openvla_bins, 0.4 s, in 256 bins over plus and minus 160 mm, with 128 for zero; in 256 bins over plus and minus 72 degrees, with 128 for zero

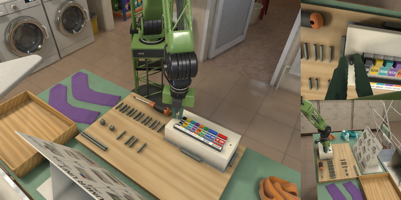R 105 70 868, 3 75 66, 97 14 -20, 14. Base. Camera 720, -3 -75 -66

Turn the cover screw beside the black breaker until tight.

126 128 128 126 82 88 34 128 128 128
